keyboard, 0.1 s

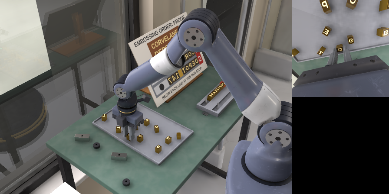R -77 843 892, 0 100 0, 80 0 -60, 20. Base. Camera 874, -1 60 80, 100 2 0

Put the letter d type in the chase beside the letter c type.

> d1 r8 w1 x5
